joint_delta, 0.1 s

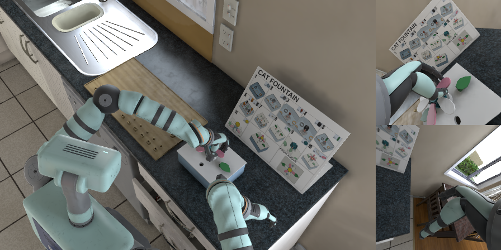R joints 153 105 -104 129 -145 144 -144, 365 -363 284, 0 0 -100, 64 -77 0, 81, tips 13 -10 103, 18 89 104, 3 90 105. L joints 133 25 -107 81 108 -61 97, 553 -104 152, 0 -8 -100, -99 16 -1, 17, tips 13 -24 104, 20 -55 105, 5 -52 105. Torso joints 213. Base. Camera -49 -487 1269, 44 39 -80, 66 -75 0

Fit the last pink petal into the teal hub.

L497511501512483518510485t502487496i499507498m500506498 B500500500
